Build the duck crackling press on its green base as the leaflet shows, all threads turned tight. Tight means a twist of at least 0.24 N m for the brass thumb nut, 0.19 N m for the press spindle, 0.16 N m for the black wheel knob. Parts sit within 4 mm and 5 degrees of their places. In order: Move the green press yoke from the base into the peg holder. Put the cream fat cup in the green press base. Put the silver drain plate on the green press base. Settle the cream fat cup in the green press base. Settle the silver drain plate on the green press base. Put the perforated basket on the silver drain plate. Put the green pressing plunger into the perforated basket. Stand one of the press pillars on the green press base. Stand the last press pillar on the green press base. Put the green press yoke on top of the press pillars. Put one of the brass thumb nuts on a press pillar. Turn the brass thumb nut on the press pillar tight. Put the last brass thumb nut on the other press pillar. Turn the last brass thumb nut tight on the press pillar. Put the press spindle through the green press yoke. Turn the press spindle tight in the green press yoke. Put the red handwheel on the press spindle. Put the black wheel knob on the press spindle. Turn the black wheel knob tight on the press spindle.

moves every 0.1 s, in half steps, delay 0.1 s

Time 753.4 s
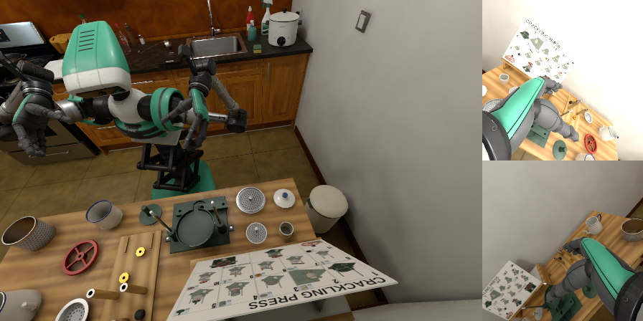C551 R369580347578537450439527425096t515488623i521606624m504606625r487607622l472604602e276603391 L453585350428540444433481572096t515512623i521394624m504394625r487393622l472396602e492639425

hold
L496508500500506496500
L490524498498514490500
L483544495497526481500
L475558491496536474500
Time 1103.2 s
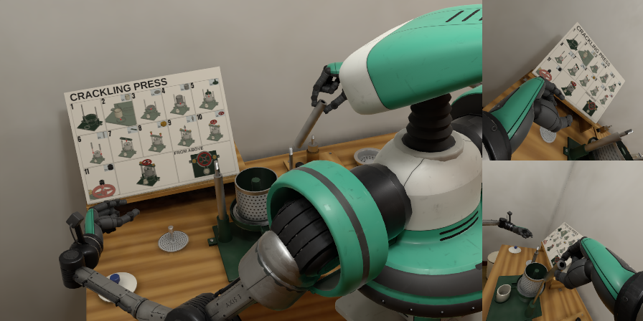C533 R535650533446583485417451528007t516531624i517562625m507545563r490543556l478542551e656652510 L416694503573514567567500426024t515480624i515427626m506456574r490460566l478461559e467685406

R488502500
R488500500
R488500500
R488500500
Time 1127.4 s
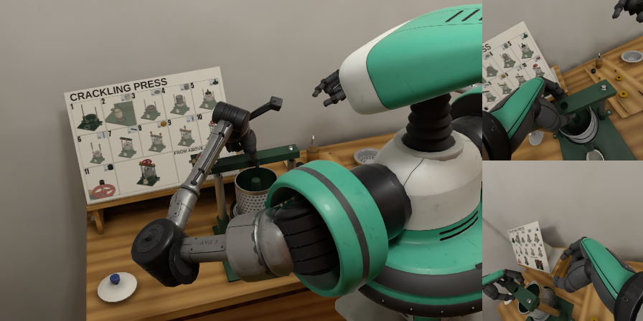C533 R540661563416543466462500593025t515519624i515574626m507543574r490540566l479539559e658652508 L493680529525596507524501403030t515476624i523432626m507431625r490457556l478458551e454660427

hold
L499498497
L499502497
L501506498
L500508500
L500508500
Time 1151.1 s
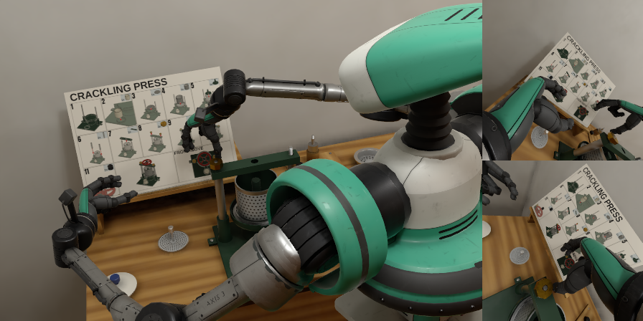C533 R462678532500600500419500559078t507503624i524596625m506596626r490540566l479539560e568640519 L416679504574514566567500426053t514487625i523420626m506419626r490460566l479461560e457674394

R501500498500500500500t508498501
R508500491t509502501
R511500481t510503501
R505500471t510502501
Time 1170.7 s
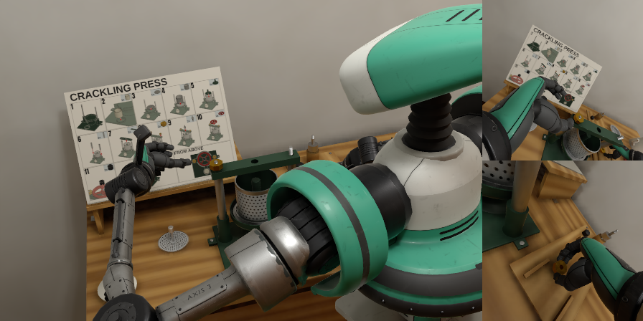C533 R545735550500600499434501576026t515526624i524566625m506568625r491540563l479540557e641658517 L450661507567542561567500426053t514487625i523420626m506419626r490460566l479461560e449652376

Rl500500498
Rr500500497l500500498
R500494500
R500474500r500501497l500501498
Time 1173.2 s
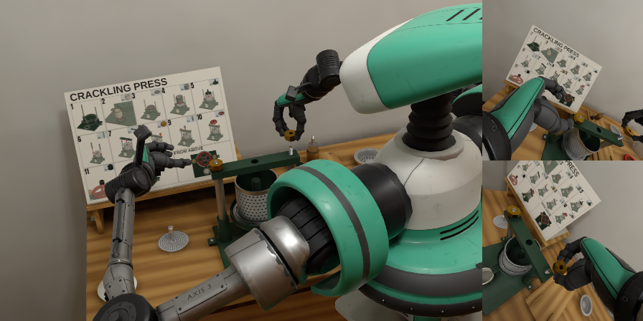C533 R516670536500600500431500573026t515526624i524566626m506567625r489543556l478542551e617642530 L450661507567542561567500426053t514487625i523420626m506419626r490460566l479461560e449652376

R500500496
R499504493
R499504493498500499500
R499504493
R499504493
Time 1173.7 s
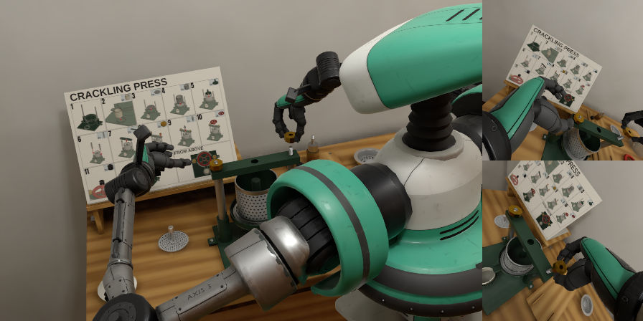C533 R516670535500600500431500573026t515526624i524566626m506567625r489543556l478542551e617642530 L450661507567542561567500426053t514487625i523420626m506419626r490460566l479461560e449652376

R499504490
R498504492498500499500
R499504493
R500506496
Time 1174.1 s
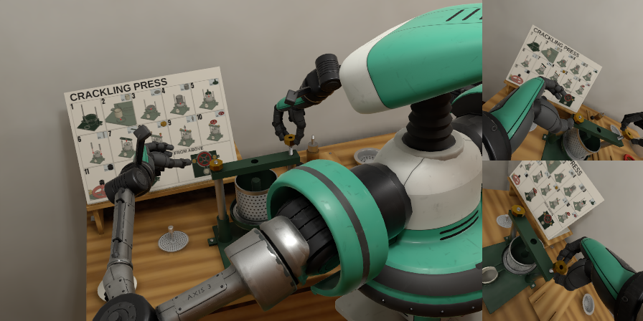C533 R516671533500600499431501573026t515526624i524566626m506567625r489543556l478542551e616643530 L450661507567542561567500426053t514487625i523420626m506419626r490460566l479461560e449652376

R501508498
R500508500
R500508500
R500508500
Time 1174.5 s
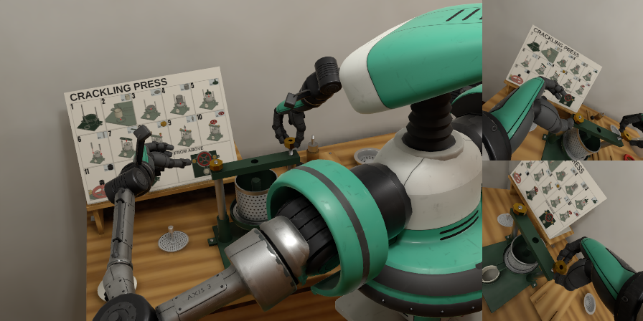C533 R516673533501600499431501573026t515526624i524566626m506567625r489543556l478542551e616644530 L450661507567542561567500426053t514487625i523420626m506419626r490460566l479461560e449652376

R500510500
R500510500
R500510500
R500508500
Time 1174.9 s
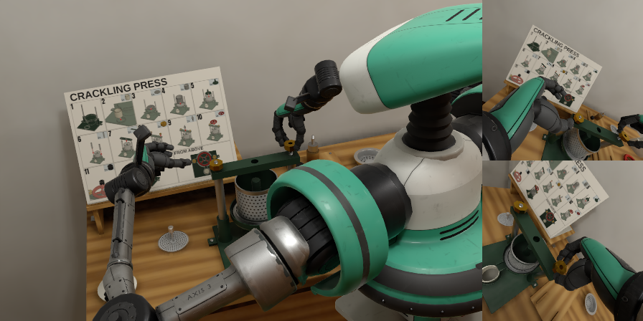C533 R516675533501600499431501573026t516526624i524566626m506567625r489543556l478542551e616644530 L450661507567542561567500426053t514487625i523420626m506419626r490460566l479461560e449652376

R502508501
R502510501
R500510500
R500498500
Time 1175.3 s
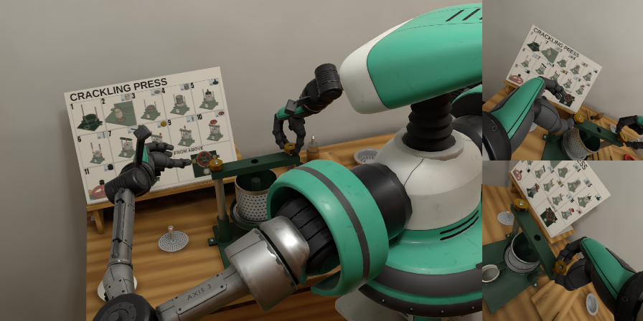C533 R516677533500600499431501573026t516525624i524566626m506567625r489543556l478542551e617645530 L450661507567542561567500426053t514487625i523420626m506419626r490460566l479461560e449652376

hold
hold
hold
hold
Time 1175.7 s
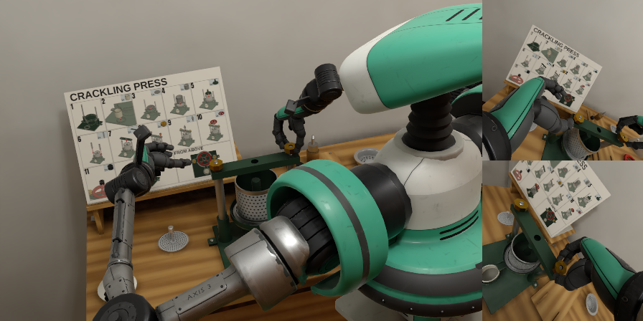C533 R516677533500600499431501573026t516525624i524566626m506567625r489543556l478542551e617645530 L450661507567542561567500426053t514487625i523420626m506419626r490460566l479461560e449652376

hold
R500500500t502514497i498492498m500494498
Rt501505499i499497499m500498499
Rt500499500i500501500m500501500
Rt500499500m500501500
Rt500499500i500502500m500502500
Rt500498500i500502500m500502500
Rt500495500i500506500m500505500r500500501l500500501
Rt500490500i500511500m500510500r500500503l500498504
Rt500486500i500515500m500514500r500499503l500499503
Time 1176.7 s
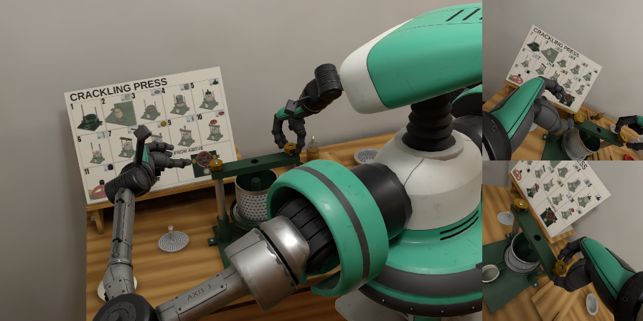C533 R516677533500600499431501573037t516520624i524571626m506572625r489542557l478542551e617645530 L450661507567542561567500426053t514487625i523420626m506419626r490460566l479461560e449652376

Rt499484500i500517500m500517500r500498507l501498505
Rt499483500i500517500m500517500l501500503
Ri499512500m500512500r500500504l500501503
Rm500507500r500500502l500500502
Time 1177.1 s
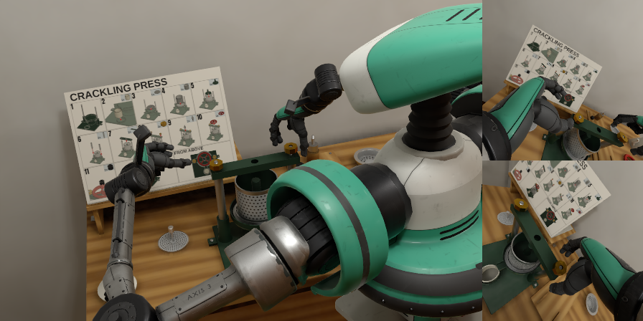C533 R516677533500600499431501573077t515501625i524593626m507592626r490540563l478540557e617645530 L450661507567542561567500426053t514487625i523420626m506419626r490460566l479461560e449652376

Rr500500502
hold
Rl501500501
Rl501500501
R499500502
R497500505l500499501
R494500506
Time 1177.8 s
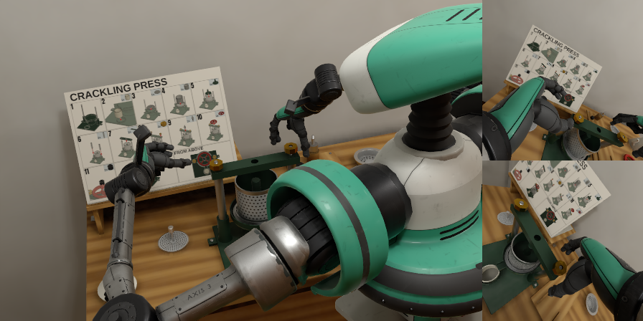C533 R516677533500600499431501573085t515497625i523596626m507596626r490541566l479540559e616645530 L450661507567542561567500426053t514487625i523420626m506419626r490460566l479461560e449652376

R493500505
R493500505502500501500
R494498506
R496498507l501500500
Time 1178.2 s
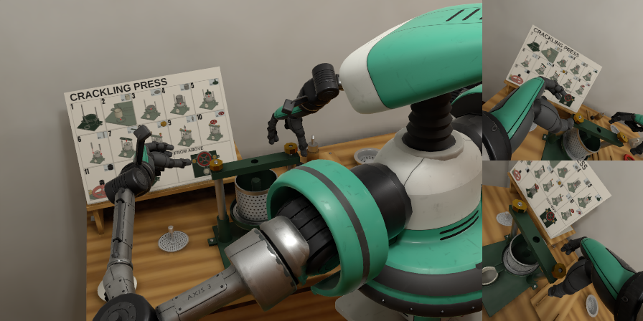C533 R514677534500600499431501573085t515497625i523596626m507596626r490540566l478539560e615645530 L450661507567542561567500426053t514487625i523420626m506419626r490460566l479461560e449652376

R494500506
R494500506
R494500506502500501500
R494498506
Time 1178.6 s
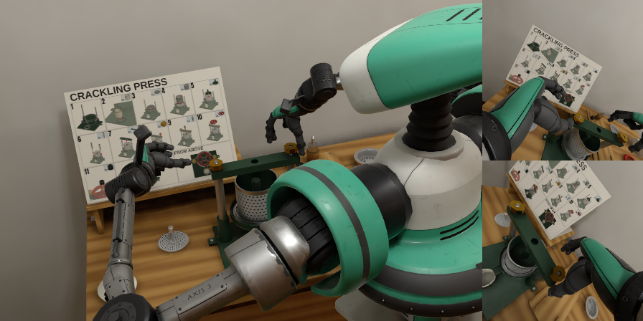C533 R513677536500600499431501573085t515497625i523596626m507596626r490540566l479539560e614646530 L450661507567542561567500426053t514487625i523420626m506419626r490460566l479461560e449652376

R493500505
R481500505
R466500508
R462500511
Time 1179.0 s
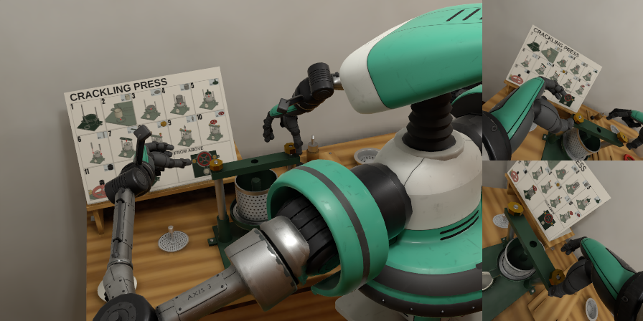C533 R511677537500600500431500573085t515497625i523596626m507596626r490540566l479539560e612646530 L450661507567542561567500426053t514487625i523420626m506419626r490460566l479461560e449652376

R468498512t500503500
R479498518t500507501
R487500527t499509501
R499500531t497509502
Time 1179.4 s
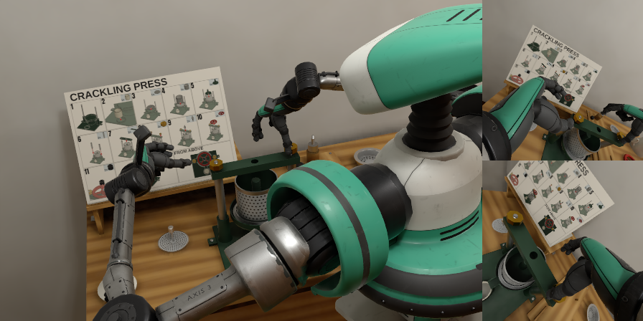C533 R504677539500600500431500573090t518492623i523596626m507596626r490540566l479539560e606646530 L450661506567542561567500426053t514487625i523420626m506419626r490460566l479461560e449652376

R509500533t494509501
R521500528t490507501
R531502522t487504500
R535504508t485498499
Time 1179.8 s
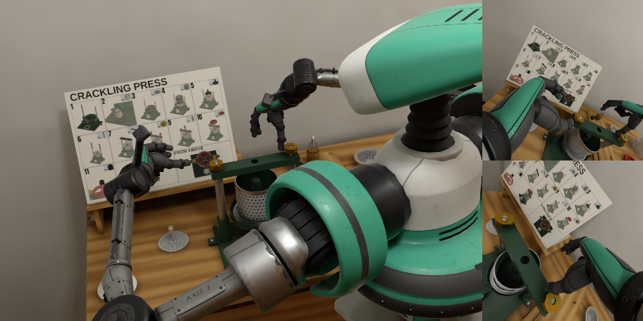C533 R504677544500600500432500573078t524504625i523596626m507596626r490540566l479539560e607645530 L449661506567542561567500426053t514487625i523420626m506419626r490460566l479461560e449652376

R533502494t489492499
R528502479t493488498
R518500471t498486498e518494501
R504500468t503487498
